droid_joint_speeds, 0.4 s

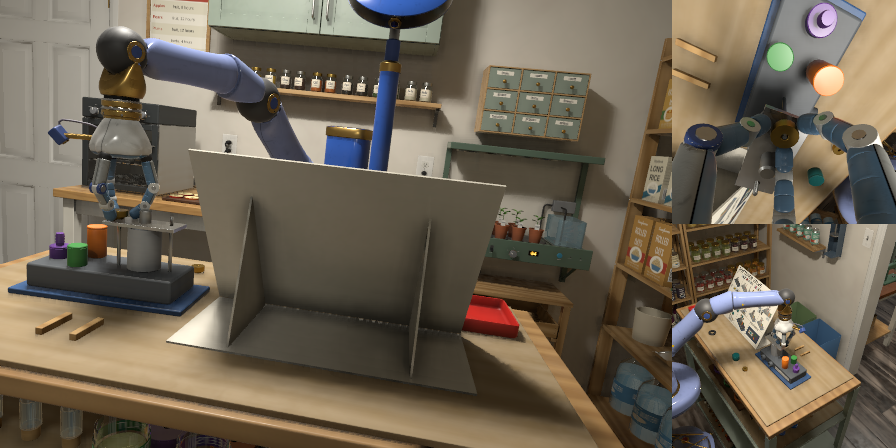R joints -3 41 -9 50 6 90 160, 628 -11 154, -1 0 -100, -96 -27 1, 28, tips 0 -22 147, 20 11 146, -19 11 146. Torso joints 498. Base. Camera 1144 658 313, -87 -45 -18, -47 88 11

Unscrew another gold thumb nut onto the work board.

[0.00, 0.00, 0.00, 0.00, 0.00, 0.00, 0.00, 0.95, 0.000, 0.022, -0.006, -0.025, -0.013, -0.009, 0.024, -0.014, -0.006, 0.000, 0.000, 0.000, 0.000]
